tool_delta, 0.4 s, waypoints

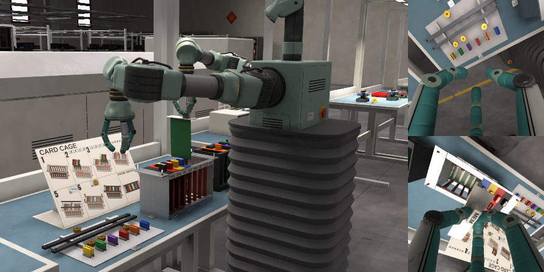R -66 248 1689, 0 100 0, -57 0 -82, 6, tips 0 -16 145, 5 8 143, -5 8 142. L -256 312 1346, 0 100 0, 56 0 83, 34, tips 0 25 147, 21 -12 147, -22 -12 147. Base. Camera 627, 0 20 98, 100 -2 0

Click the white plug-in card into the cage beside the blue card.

R498499519499499500540t500538469i464475454m535475455 L500500500500500500501t500500500i500500500m500500500 B500500500
